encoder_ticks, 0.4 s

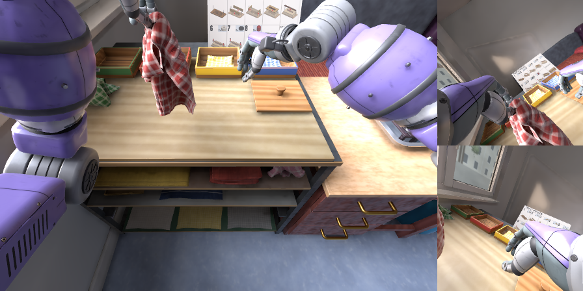R joints 101 37 -57 97 48 -57 45, 667 -67 178, 24 32 -92, 93 21 31, 20, tips 15 29 125, 21 65 125, 4 64 125, -13 65 122. L joints 91 13 -14 122 17 -109 19, 583 128 319, 44 -5 -90, -89 10 -44, 0, tips 15 -48 120, 23 -58 126, 5 -55 124, -13 -51 122. Torso joints 299. Base. Head 0 50. Camera 196 0 436, 64 0 -77, 0 -100 0
3194,2471,1399,3154,2593,1394,2560,20,15,29,125,21,65,125,4,64,125,-13,65,122,3078,2194,1884,3436,2244,805,2269,0,15,-48,120,23,-58,126,5,-55,124,-13,-51,122,299,0,0,2048,2049,2617

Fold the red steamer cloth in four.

3195,2471,1400,3154,2593,1394,2560,20,15,29,125,21,65,125,4,64,125,-13,65,122,3099,2209,1851,3428,2271,814,2304,0,21,-76,103,20,-33,113,5,-46,119,-13,-51,122,298,0,0,2048,2048,2617
